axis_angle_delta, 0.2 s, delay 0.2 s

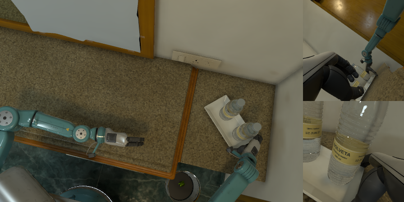R 633 -719 740, 29 22 -93, 69 -72 5, 96, tips 18 -26 116, 22 117 118, 4 114 121. L 515 -269 857, 21 -72 -67, 1 68 -73, 23, tips 15 -28 124, 21 -66 125, 4 -66 125. Camera 412 -348 1900, 26 6 -96, 23 -97 0

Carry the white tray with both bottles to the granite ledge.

right position: 0.1 0.0 -0.1; rotation: -0.57 0.16 -0.81 0.2; thumb: -0.3 -1.0 -1.0; index: -0.1 1.1 -0.9; middle: 0.0 1.4 -1.0
left position: 0.0 0.0 0.0; gripper: 2.3; thumb: 0.0 0.0 0.0; index: 0.0 0.0 0.0; middle: 0.0 0.0 0.0
